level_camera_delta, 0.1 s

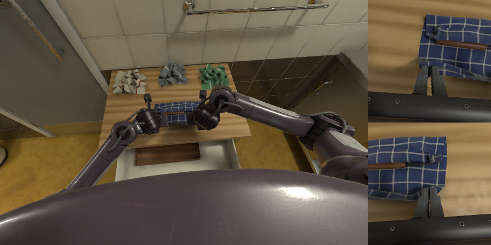R 61 600 340, -5 88 47, 99 0 11, 2. L -121 599 326, -5 88 47, 99 1 10, 6. Base. Camera 788, 0 88 47, 100 0 0

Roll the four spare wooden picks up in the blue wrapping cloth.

R498491511498501500501 L499491510498500500499 B500500500
